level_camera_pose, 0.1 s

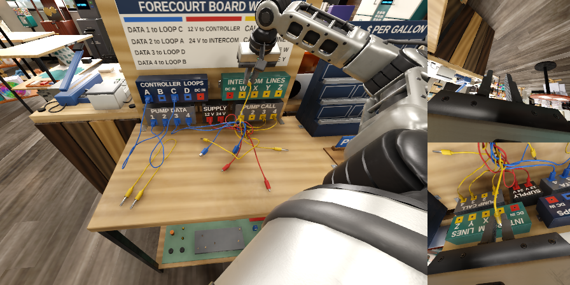R 124 210 542, -4 91 42, -100 0 -8, 12. L -512 230 17, -41 76 50, -77 0 -64, 27. Base. Head -40 43. Camera 472, 0 68 73, 100 0 0
R531552386496591542400500492012 L372557254459576550423500436027 B500500500 E500500

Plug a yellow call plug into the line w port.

R531552386496591542400500491000
